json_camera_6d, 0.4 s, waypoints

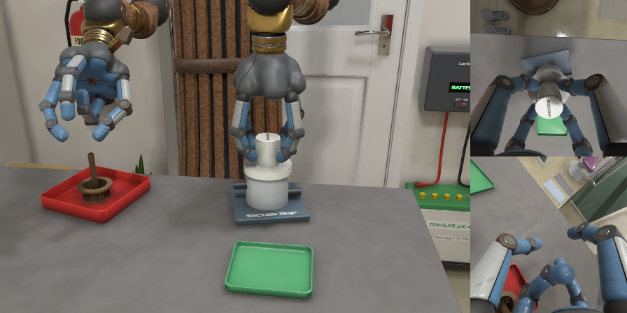R -259 -42 799, -1 86 -51, -100 1 3, 39, tips 0 -30 179, 59 0 179, 0 29 178, 26 0 114. L 61 -18 894, 1 92 40, 78 -26 57, 54, tips 0 37 179, 37 0 179, 0 -37 179, -37 0 179. Camera 470, -1 -92 -40
{"right": {"position": [-0.259, -0.042, 0.799], "rotation": [-0.028, -0.507, -0.862, -1.000, 0.007, 0.029], "gripper": 0.039, "thumb": [0.000, -0.030, 0.179], "index": [0.059, 0.000, 0.179], "middle": [0.000, 0.029, 0.178], "ring": [0.026, 0.000, 0.114]}, "left": {"position": [0.061, -0.018, 0.894], "rotation": [-0.626, -0.307, 0.717, 0.779, -0.260, 0.570], "gripper": 0.054, "thumb": [0.000, 0.037, 0.179], "index": [0.037, 0.000, 0.179], "middle": [0.000, -0.037, 0.179], "ring": [-0.037, 0.000, 0.179]}}

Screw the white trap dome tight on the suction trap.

{"right": {"position": [-0.259, -0.042, 0.799], "rotation": [-0.029, -0.507, -0.862, -1.000, 0.008, 0.029], "gripper": 0.039, "thumb": [0.000, -0.030, 0.179], "index": [0.059, 0.000, 0.179], "middle": [0.000, 0.029, 0.178], "ring": [0.026, 0.000, 0.114]}, "left": {"position": [0.060, -0.017, 0.894], "rotation": [-0.995, -0.026, 0.093, 0.096, -0.399, 0.912], "gripper": 0.055, "thumb": [0.000, 0.037, 0.179], "index": [0.037, 0.000, 0.179], "middle": [0.000, -0.037, 0.179], "ring": [-0.037, 0.000, 0.179]}}
